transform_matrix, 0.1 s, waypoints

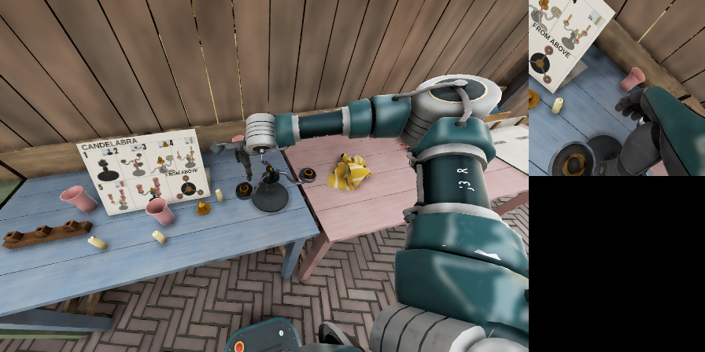R 564 -62 235, -1 4 -100, 99 16 0, 81, tips 15 -1 124, 21 95 126, 4 95 126, -13 95 122, -28 95 107. Base. Camera 131 -23 661, 66 -17 -74, -25 -97 0
matrix: -0.159 0.987 -0.009 0.564 0.986 0.159 0.040 -0.062 0.041 -0.003 -0.999 0.235; gripper: 0.081; thumb: 0.015 -0.001 0.124; index: 0.021 0.095 0.126; middle: 0.004 0.095 0.126; ring: -0.013 0.095 0.122; little: -0.028 0.095 0.107
base: 0.000 0.000 0.000

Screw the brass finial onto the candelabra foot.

matrix: -0.156 0.988 -0.012 0.579 0.986 0.156 0.066 0.029 0.067 -0.002 -0.998 0.208; thumb: 0.016 -0.002 0.124; little: -0.027 0.095 0.107
base: 0.000 0.000 -0.001
